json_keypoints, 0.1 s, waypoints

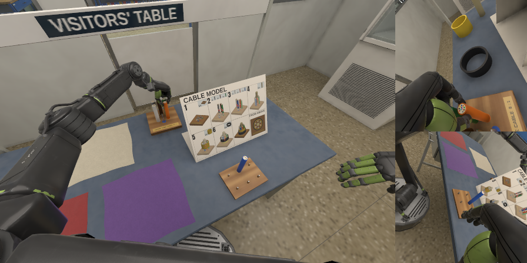R 280 -452 1001, 0 0 -100, 9 100 0, 96, tips 15 -12 123, 21 106 124, 4 106 125, -13 107 122, -28 104 102. L 671 223 931, 0 1 -100, -73 69 1, 6, tips 16 -31 124, 16 -61 125, 7 -45 63, -10 -43 56, -22 -42 51. Base. Head 5 50. Camera 99 5 1405, 64 6 -77, 9 -100 0
{"right": {"points": [279.9, -452.7, 1121.3, 274.5, -510.0, 1001.1, 285.1, -394.5, 1001.6], "thumb": [14.9, -12.0, 123.1], "index": [21.1, 105.7, 124.2], "middle": [4.0, 106.3, 125.3], "ring": [-12.5, 106.7, 121.6], "little": [-28.1, 104.4, 102.2]}, "left": {"points": [671.9, 222.8, 1051.4, 661.8, 232.4, 931.5, 680.9, 214.4, 931.3], "thumb": [15.6, -31.4, 124.0], "index": [15.9, -60.6, 125.2], "middle": [6.9, -44.8, 62.9], "ring": [-10.2, -43.1, 55.9], "little": [-21.7, -41.6, 50.9]}, "base": [0.0, 0.0, 0.000], "head": [0.087, 0.872]}

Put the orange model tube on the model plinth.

{"right": {"points": [279.6, -452.7, 1121.6, 274.2, -510.0, 1001.4, 284.8, -394.5, 1001.8]}, "left": {"points": [672.1, 223.4, 1047.6, 664.4, 230.6, 927.7, 679.1, 217.0, 927.6], "thumb": [17.1, -47.4, 119.0], "index": [18.5, -45.4, 120.1], "middle": [6.8, -44.8, 62.9], "ring": [-10.3, -43.4, 55.7], "little": [-21.0, -40.8, 51.6]}, "base": [0.5, -0.1, 0.000], "head": [0.086, 0.872]}
